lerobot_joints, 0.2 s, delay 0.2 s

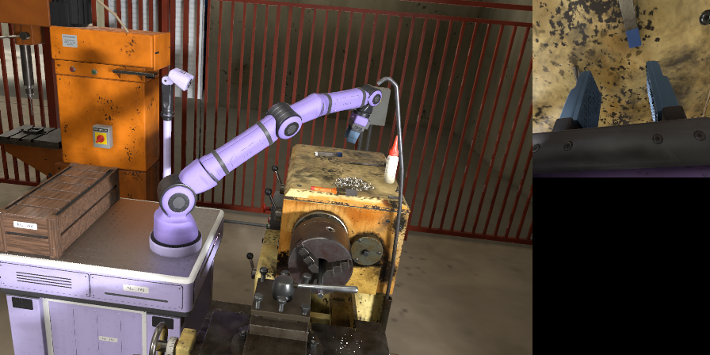R joints -23 50 28 37 -12 109 -144, 849 342 1317, -28 -2 -96, -10 99 1, 49. Camera 653 -1535 1810, -7 93 -35, 99 10 8
{"j1.pos": -22.9, "j2.pos": 50.4, "j3.pos": 28.3, "j4.pos": 37.0, "j5.pos": -11.8, "j6.pos": 108.8, "j7.pos": -144.3, "grip.pos": 52}

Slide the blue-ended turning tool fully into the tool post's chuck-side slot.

{"j1.pos": -28.8, "j2.pos": 55.8, "j3.pos": 22.7, "j4.pos": 25.0, "j5.pos": -10.6, "j6.pos": 114.7, "j7.pos": -150.6, "grip.pos": 52}
